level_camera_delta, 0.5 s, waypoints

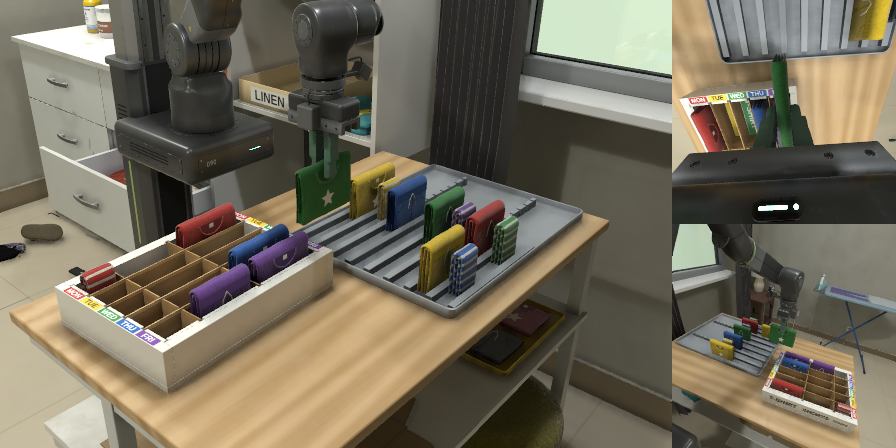R -16 426 1038, 1 100 0, 77 -1 -64, 15. Base. Camera 638, 0 45 89, 100 -1 0

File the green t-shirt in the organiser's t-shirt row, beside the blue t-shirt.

R360513488501498501495 B500500500
